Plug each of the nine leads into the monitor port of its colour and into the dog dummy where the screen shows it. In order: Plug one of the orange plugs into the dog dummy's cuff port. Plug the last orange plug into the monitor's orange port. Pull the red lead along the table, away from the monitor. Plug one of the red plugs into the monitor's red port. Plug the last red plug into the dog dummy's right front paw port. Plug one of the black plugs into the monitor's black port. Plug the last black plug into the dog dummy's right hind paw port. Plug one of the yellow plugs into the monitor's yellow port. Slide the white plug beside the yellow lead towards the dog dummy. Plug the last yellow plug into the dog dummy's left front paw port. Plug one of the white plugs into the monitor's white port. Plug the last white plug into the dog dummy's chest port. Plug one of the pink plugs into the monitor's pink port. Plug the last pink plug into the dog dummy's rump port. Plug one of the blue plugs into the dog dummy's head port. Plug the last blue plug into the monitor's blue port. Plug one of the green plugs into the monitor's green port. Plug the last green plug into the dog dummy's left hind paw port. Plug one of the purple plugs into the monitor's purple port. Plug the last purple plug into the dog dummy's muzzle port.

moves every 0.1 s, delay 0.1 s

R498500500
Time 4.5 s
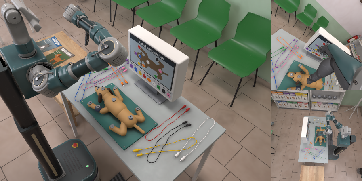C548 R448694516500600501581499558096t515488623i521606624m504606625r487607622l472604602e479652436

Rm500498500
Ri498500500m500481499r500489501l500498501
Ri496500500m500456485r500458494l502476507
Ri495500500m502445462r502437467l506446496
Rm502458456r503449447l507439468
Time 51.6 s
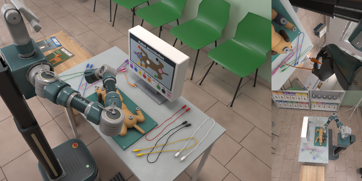C548 R442744498492548587410534473002t519534606i519557608m506545562r490543556l478542551e478703387

R509496483500517510500
R509496483499517510500
R508496482499517510500
R507497482498518509500
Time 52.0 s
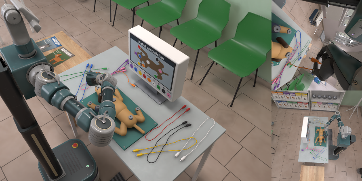C548 R447742490508549587402517499002t519534606i519557608m506545562r490543556l478542551e467698371

R506498482498518509500
R505501484497517509500
R504507486497516509500
R502524489497514507500
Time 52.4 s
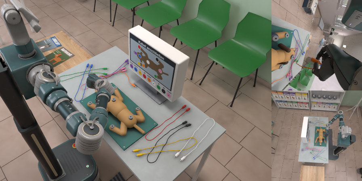C548 R451742484521553582402507520002t519534606i519557608m506545562r490543556l478542551e460695364

R498541492498511505500
R494552496498506502500
R490554499t501508496i501491495
R487550500499499500500t501510496i502490494
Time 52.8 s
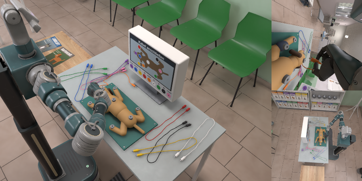C548 R450760480528557578406501533002t519534606i519557608m506545562r490543556l478542551e458695363

R487543500t501511495i502489493
R489533501499499499500t501512494i502487492
R492524501499499499500t502514493i502486491
R495513501t502512494i502487492
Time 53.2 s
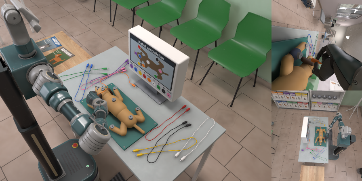C548 R446778480527557577405502532002t518534606i520557608m506545562r490543556l478542551e463705369

Rt502508497i500491495
R499500500t501506498i501493497
hold
Rt501507497
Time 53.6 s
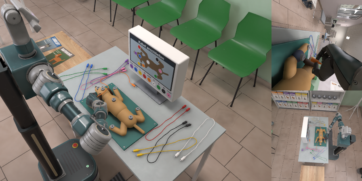C548 R446779480527557577405502531002t518534607i518557608m506545562r490543556l478542551e464706369

R499499501501500499500
R498502500506500497500
R498506498510500494500
R498508497510500493500
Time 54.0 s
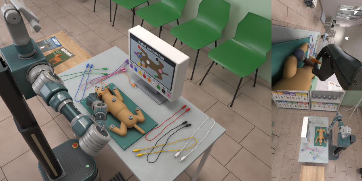C548 R446780480529551581405503532002t518534606i518557609m506545562r490543556l478542551e461708367

R499507498508500494500
R500507500505500496500
R499506501
R499505501e501502502
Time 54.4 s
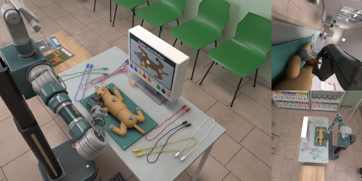C548 R446783479532542585405506532002t518534606i518557609m506545562r490543556l478542551e459712366

R499505499e501500501
R500504499
R499503499500500500500t501508496i502492495
Rt502509496i502490494
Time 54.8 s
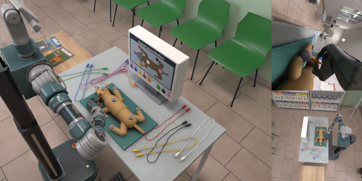C548 R446784479531542585405506532002t518534606i518557608m506545562r490543556l478542551e459712367

Rt502511495i502489493
Rt502513494i502487492
R500502500t503520488i504481486m500500501r500499500
R501504500t504526482i506476480
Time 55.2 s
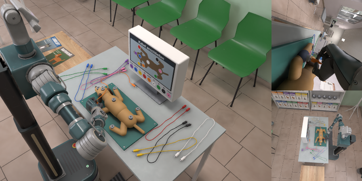C548 R445784479531542585405506532001t518535606i521558609m506545563r490543556l478542551e459712367

R503506499t504525483i503474478
R502508499t505525483r500501500
R502510499
R502511499m500500499
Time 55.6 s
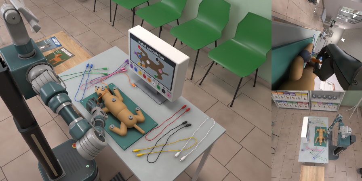C548 R446785479531541586405506532000t516536605i518558608m506545563r490543556l478542551e459713367

R502511498
R502510498
hold
hold
R500502500t505523484i506475481
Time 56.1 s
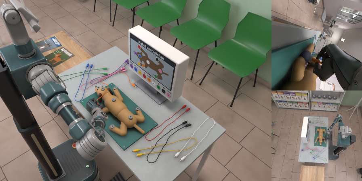C548 R446786479531542586405506532000t516536605i518558608m506545562r490543556l478542551e459714367

R498498501t505521487i505478484
R497497501t504519488i504479486
R497497501t502514492i503485491
Rt500505497i501494497
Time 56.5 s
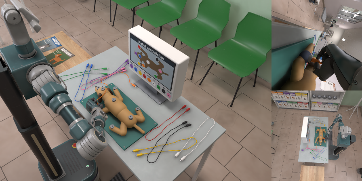C548 R446786479532542585405506532001t517536606i519557609m506545562r490543556l478542551e459713367

Rt499500500i499500500
R498499501t499499500i499501500
Rt499499499i500502499
Rt499498500i500502499
Rt499495500i499507499m500499502r500499501l500499501
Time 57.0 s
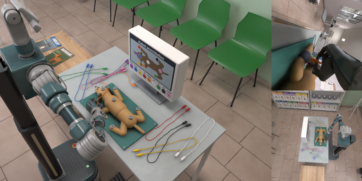C548 R446786479532542585405506532004t517533606i518559609m506545562r490543556l478542551e459713367

Rt500492501i499508500m500499506r500500503
Rt500492500i499505500r500499504l501498505
Rt501498500m500500506r500497505l501499504
Rm500500506r500498506l501498504
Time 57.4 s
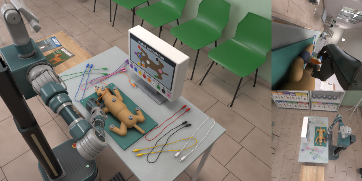C548 R445785480531542585405506532015t516526607i517567608m506544567r490543559l478540553e459713367

Rt501503500l500500504
Rm500500504r500500502l500500504
Rr500500502l500500502
R499499500
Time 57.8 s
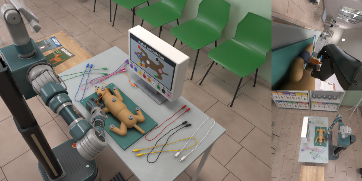C548 R445786479531542585405506532013t517527607i517567608m506544573r490541564l478539558e459713367

R498493495500498500500
R497485490499495501500
R498478490499489501500
R500476493498483501500l500500501
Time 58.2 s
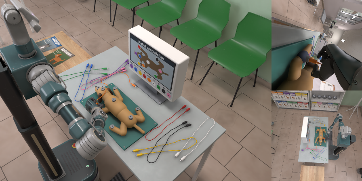C548 R445783477529543586404506529013t517528607i517567608m507544574r490540566l478539559e459709366

R503477496497480502500
R505478498496480502500
R505477500496480501500
R505476502496480501500
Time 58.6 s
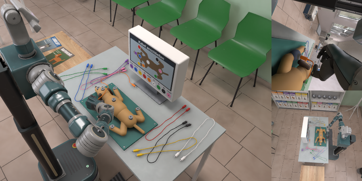C548 R445773475505546589400504503013t517528607i517567608m507544574r490540566l478539560e461703366

R506477503496481500500
R506477504496481500500
R505477505496480500500
R505476505496480500500
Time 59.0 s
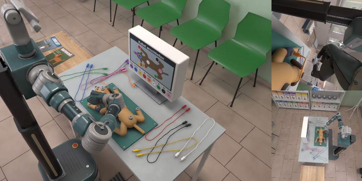C548 R447764475481551584403503476013t517528607i517567608m507544574r490540566l478539560e465705371

R506477506496480500500
R506477506497480500500e520505529
R506477507497480499500
R505477507497480499500
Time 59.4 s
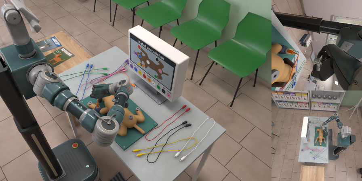C548 R450753477456556570416501446013t517528607i517567608m507544574r490540566l478539560e475709384

R505477507496480498500
R505477507496480498500
R505477507497481498500
R504477507497481498500
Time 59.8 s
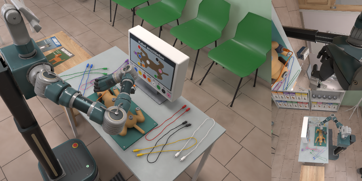C548 R452744479439561552435500424013t517528607i517567608m507544574r490540566l478539560e482710399

R504476506497480498500
R503476506497480497500e512487536
R502477506498480497500e512474534
R502478506498480497500e511455533
